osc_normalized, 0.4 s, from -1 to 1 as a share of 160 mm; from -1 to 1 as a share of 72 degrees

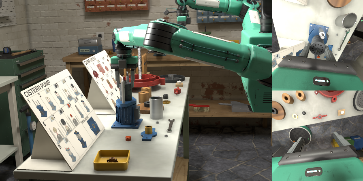R 431 -546 321, 0 0 -100, 0 -100 0, 110. L 642 20 181, 0 0 -100, -100 -1 0, 51. Base. Camera 294 1576 521, 19 -96 -23, -98 -18 -4

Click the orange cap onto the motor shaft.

[0.000, 0.000, 0.000, 0.000, 0.000, 0.000, -1.00, 0.000, 0.000, 0.016, 0.000, 0.000, 0.000, -0.20, 0.000, 0.000, 0.000]
